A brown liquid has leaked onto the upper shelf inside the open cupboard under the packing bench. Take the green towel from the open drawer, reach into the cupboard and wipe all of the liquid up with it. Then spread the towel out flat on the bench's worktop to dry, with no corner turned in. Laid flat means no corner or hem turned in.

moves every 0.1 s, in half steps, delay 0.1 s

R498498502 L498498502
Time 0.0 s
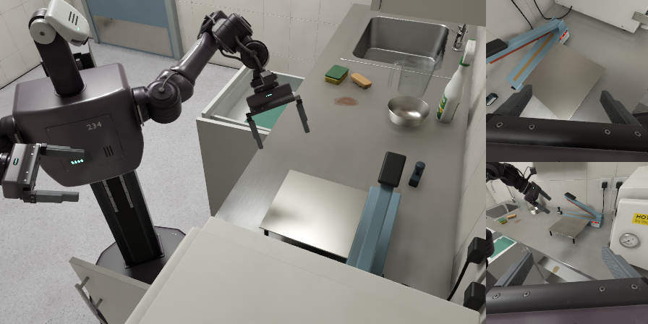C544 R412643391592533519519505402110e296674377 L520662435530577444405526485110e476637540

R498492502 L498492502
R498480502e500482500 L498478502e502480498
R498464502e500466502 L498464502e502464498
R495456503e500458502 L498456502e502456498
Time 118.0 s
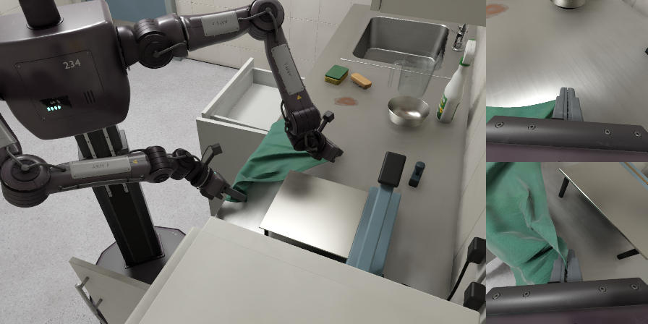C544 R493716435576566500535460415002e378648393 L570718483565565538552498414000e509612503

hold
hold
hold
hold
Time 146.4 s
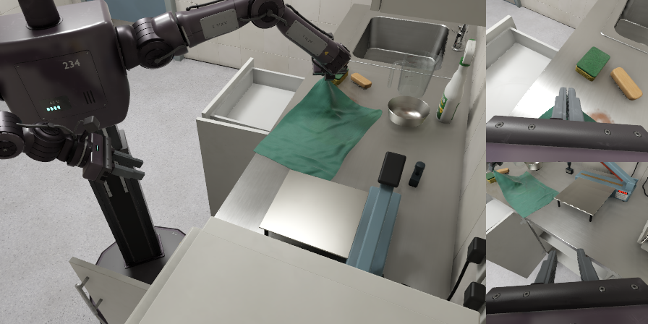C544 R434664414576562520526500403032e313631371 L568696568501568573600499499002e508603500

L496506506
L491528522501500502500
L489548534503502501500
L490554536
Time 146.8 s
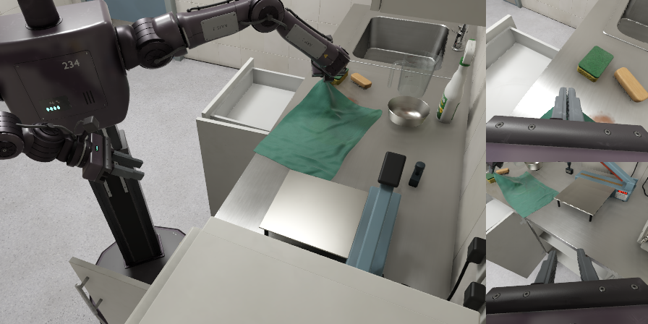C544 R434664414576562521526500403032e313631371 L567700571500568574600500499002e509606501

L491552533
L489550528
L487548524
L489546523
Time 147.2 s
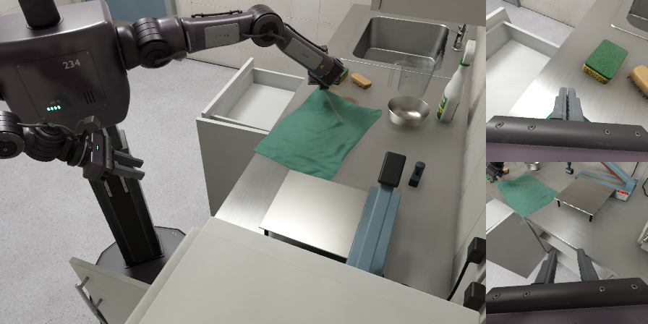C544 R434664415576562520526500403032e313631371 L566712577501567574600500499002e508618505

L490540519
L493522511
hold
hold
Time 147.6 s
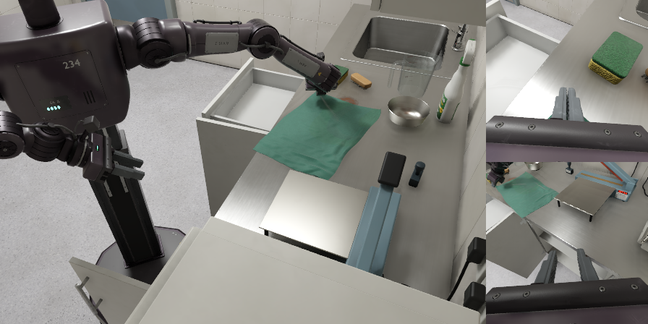C544 R434664415576562520526500403032e312631371 L565719581501567574600500498002e506629507

hold
hold
hold
L494496500
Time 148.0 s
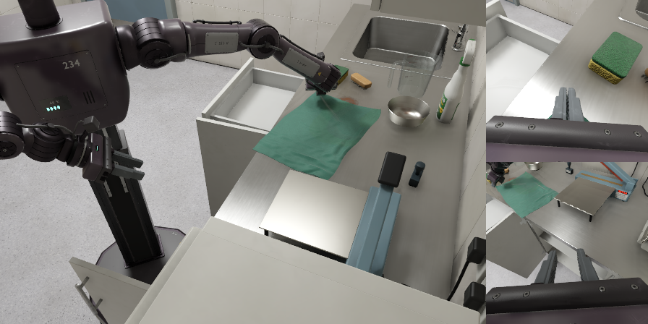C544 R434664414576562520526500403032e312631371 L565719580501567574600500498002e506629507

hold
hold
hold
L494496502501500502534
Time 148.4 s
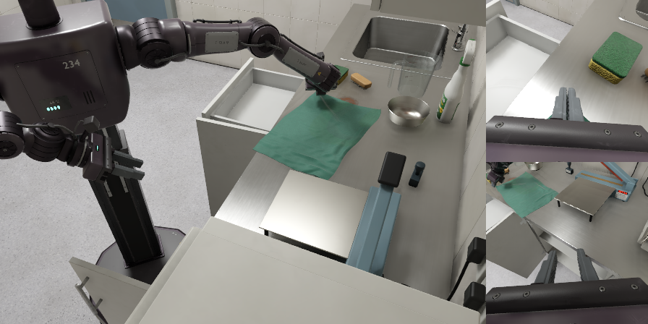C544 R434664414576562520526500403032e313631371 L565719580501567574600500498002e506628507

hold
L496498501
hold
hold
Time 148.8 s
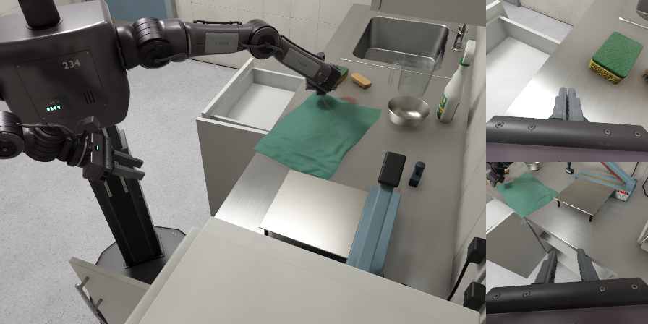C544 R434664414576562520526500403032e313631371 L565719580501567574600501499012e506629507

hold
hold
hold
hold
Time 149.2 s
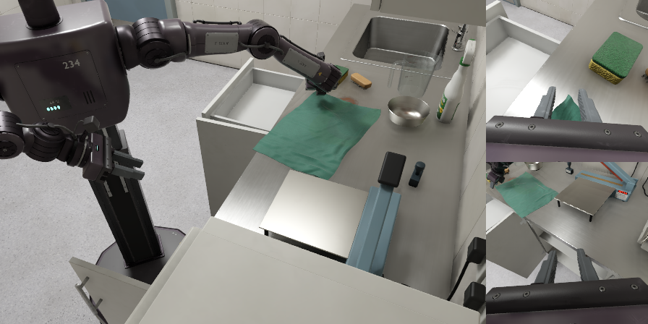C544 R434664414576562520526500403032e313631371 L565719580501567574600501499036e506629507

hold
hold
hold
L496490500
